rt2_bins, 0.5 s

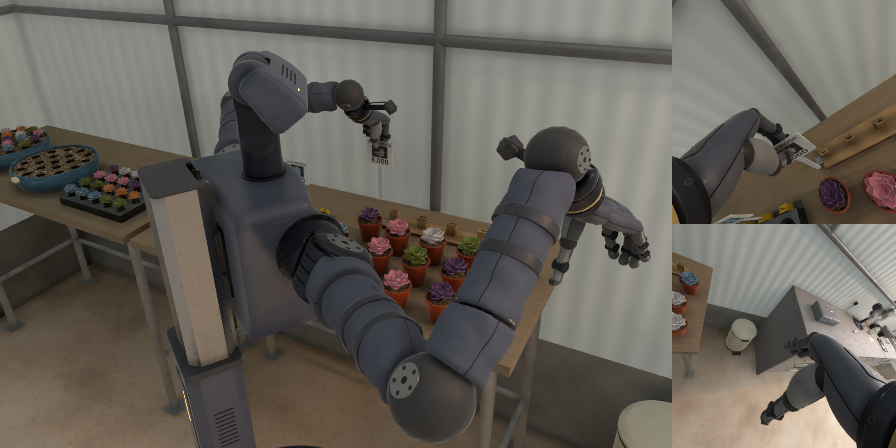R 364 -450 389, 0 0 -100, 100 0 0, 96, tips 15 -12 123, 21 106 124, 4 106 125, -13 107 122, -28 104 102. L 494 362 254, 8 5 -100, -84 -53 -9, 0, tips 15 -39 124, 23 -52 125, 6 -52 125, -10 -42 56, -22 -42 51. Base. Camera -246 -939 875, 36 79 -49, 89 -44 -6

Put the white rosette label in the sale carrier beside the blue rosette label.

0 128 128 128 128 128 128 0 128 128 128 128 128 128 128 128 128 128 128 128 128 128 128 70 199 123 126 130 128 255 128 128 128 128 128 128 128 128 128 128 128 128 128 128 128 128 128 128
